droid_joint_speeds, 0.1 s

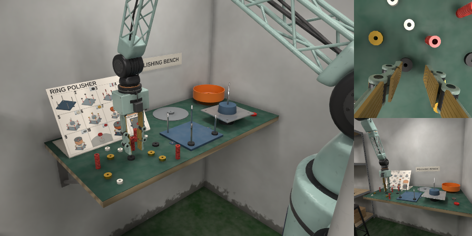R joints -3 53 104 -2 24 8, 800 42 56, -1 -1 -100, -5 -100 1, 46. Torso joints 227. Base. Camera -85 608 625, 68 -62 -39, -67 -74 1

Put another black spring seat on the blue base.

[-0.05, 0.04, -0.05, 0.00, 0.01, 0.05, 0.74, 0.000, 0.000, 0.000, 0.00]
